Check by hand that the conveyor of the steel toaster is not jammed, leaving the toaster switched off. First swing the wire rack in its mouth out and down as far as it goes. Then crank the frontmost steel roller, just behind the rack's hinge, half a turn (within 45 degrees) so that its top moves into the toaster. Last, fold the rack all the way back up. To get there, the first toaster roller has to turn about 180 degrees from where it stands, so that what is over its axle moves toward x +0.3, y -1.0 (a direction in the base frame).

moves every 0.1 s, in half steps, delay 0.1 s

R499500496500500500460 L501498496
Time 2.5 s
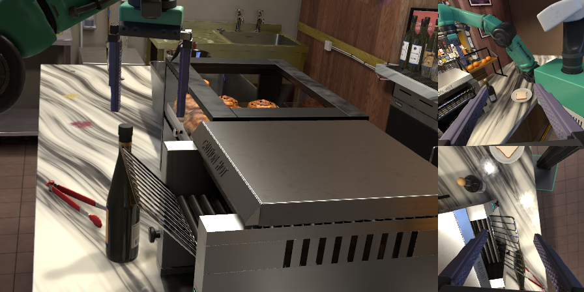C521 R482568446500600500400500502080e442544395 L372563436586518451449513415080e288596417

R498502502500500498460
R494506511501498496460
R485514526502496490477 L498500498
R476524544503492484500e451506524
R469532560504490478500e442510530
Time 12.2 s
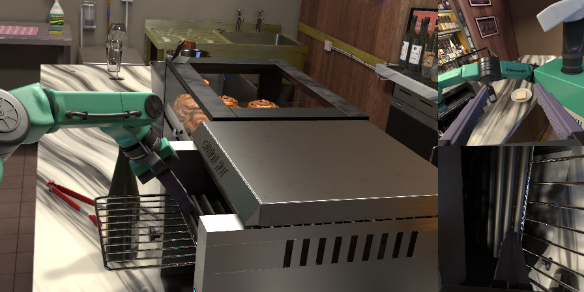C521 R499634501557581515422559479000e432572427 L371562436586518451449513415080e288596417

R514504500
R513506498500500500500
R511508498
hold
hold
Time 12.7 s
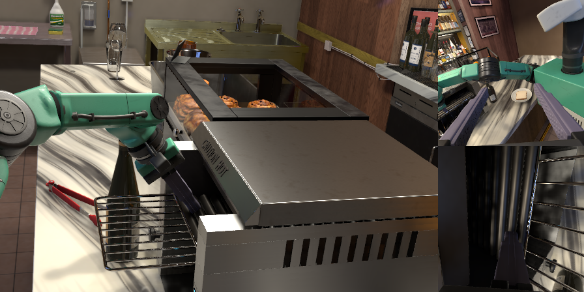C521 R502634502557581515422559479000e434573427 L372563436586518451449512415080e288596417

hold
hold
R503494496
R505490497
R497482495
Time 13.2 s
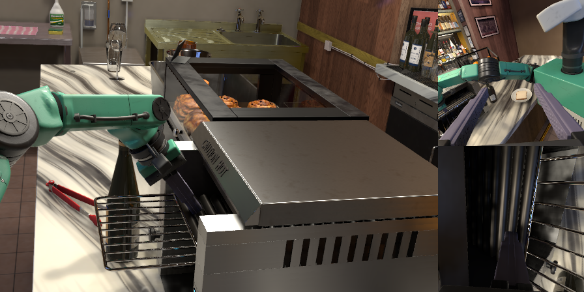C521 R502634502557581515422559479000e434573427 L372563436586518451449513415080e288596417

R481476493
R451470487499500506500
R424468485498500510526
R402476481495500515500e463474481
R390486481495500519500e465478482
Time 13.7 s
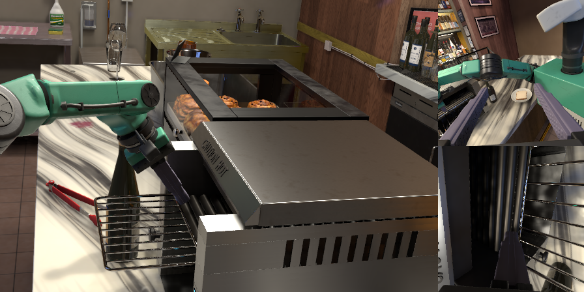C521 R491628500553584514419555478000e426567423 L372563436585518451449512415080e288596417

R385494482494500521500e464484484
R387498482494500521500e466490486
R391504483494500521500e470494487
R401512485495500519500e481496491
R435528489495500515500e494502501
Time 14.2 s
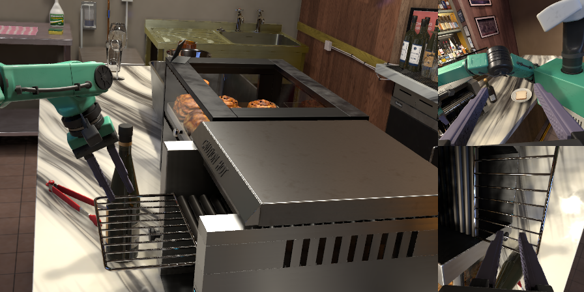C521 R461627496537592510411539476026e416563418 L372563436585518451449513415080e288596417

R472538495496500510500e503508509
R496540497e508512514
R508530499
R508516499
hold
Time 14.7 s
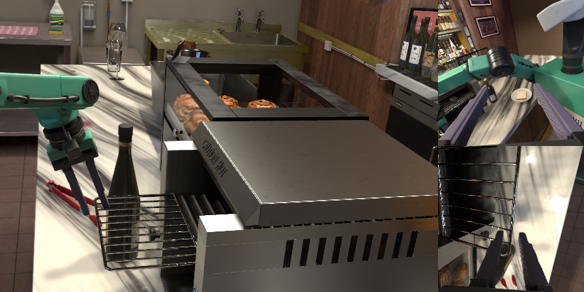C521 R455635495532594508409533475026e417564419 L372563436586518451449512415080e288596417

hold
hold
R501498496
hold
R502500498500500500474
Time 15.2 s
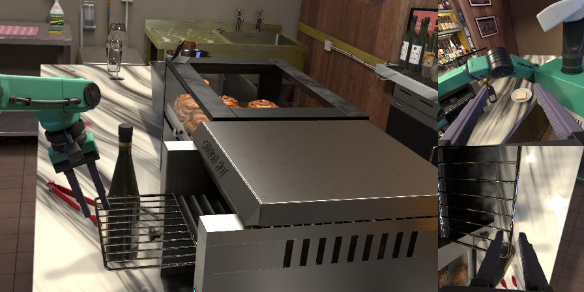C521 R455636495532594508409533475026e417564420 L371562436586518451449513415080e288596417

hold
hold
hold
hold
hold
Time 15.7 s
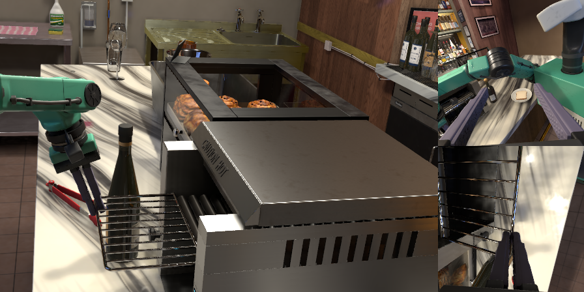C521 R456636496532594508409533475005e417565420 L372563436586518451449513415080e288596417

R501492494
R501482494502500498500
R503466496503500492500
R509446497504500487500e501490492
R514432498505500483500e510486492
R522430500505500483500e507490493
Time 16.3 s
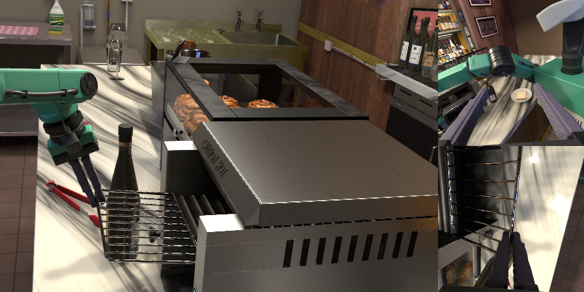C521 R456630496536593510411538476005e416563418 L372563436586518451449512415080e288596417

R528432503505500485500
R536434504505500483500
R542438505507500481500
R546444506505500481500
R546452506505500485500
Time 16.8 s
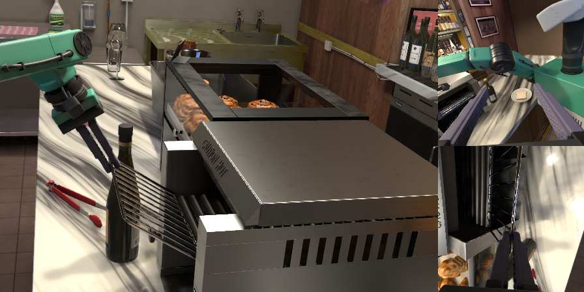C521 R463612498550586514417552478005e417561417 L371563436586518451449513415080e288596417

R540466505504500487500
R532476504504500490500
R524484500501500492500
R516490499
R511496496
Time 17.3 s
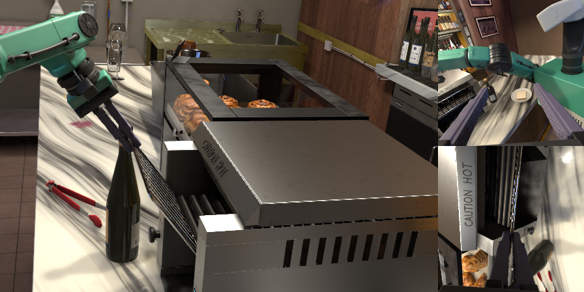C521 R472603500558580516423560479005e420562418 L371563436586518451449513415080e288596417

hold
hold
hold
R511496496500500498521
hold
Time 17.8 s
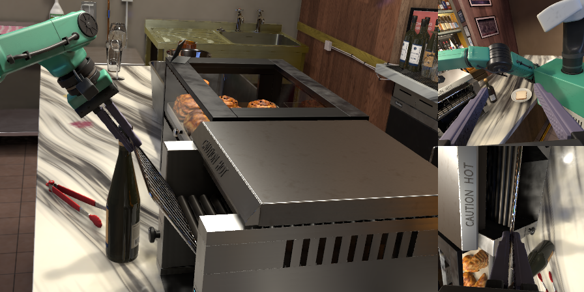C521 R472603500558580516423560479005e420562418 L371563436586518451449513415080e288596417

hold
hold
R497498495500500498540
R489490496500500498540
R479476492500500500524
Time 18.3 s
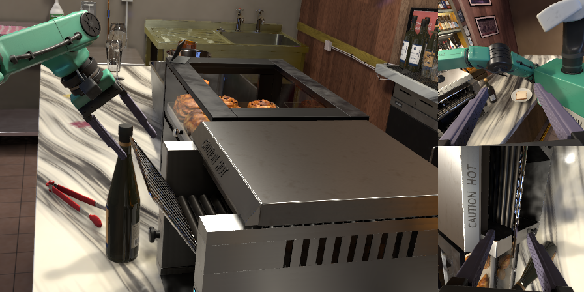C521 R473602500560579516424562479066e420561418 L372563436586518451449512415080e288596417

R468464488
R462454485
R462452485502500502500e503494494
R470460487e506494499
R482472489e506498503
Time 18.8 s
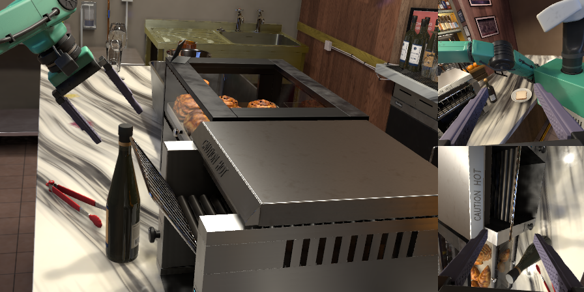C521 R463592498559579517423561479080e418560416 L371563436586518451449513415080e288596417

R491486492
R497496495
hold
hold
hold
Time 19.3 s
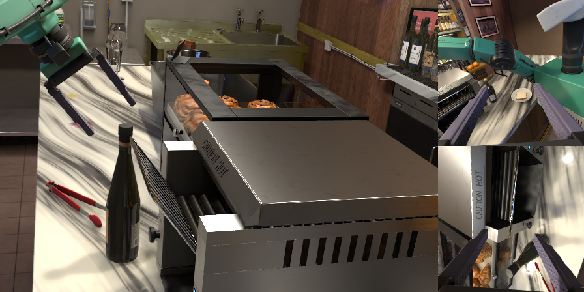C521 R461589497559579516423561479080e418559415 L372563436586518451449513415080e288596417

hold
hold
R503498492
hold
R503498494
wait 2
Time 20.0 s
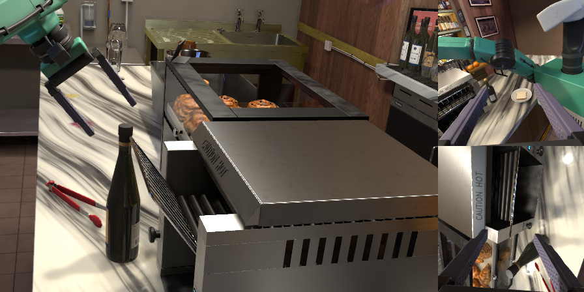C521 R462589496559579516423561479080e418559415 L372563436586518451449513415080e288596417

hold
hold
hold
hold
hold
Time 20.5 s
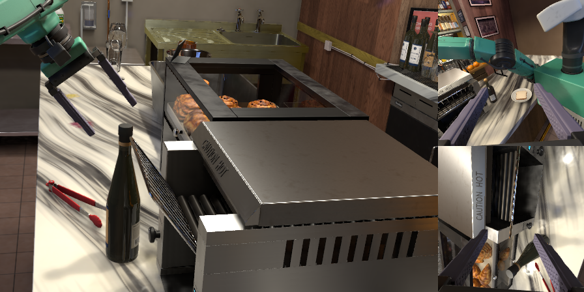C521 R462589496559579516423561479080e418559415 L372563436586518451449513415080e288596417

done
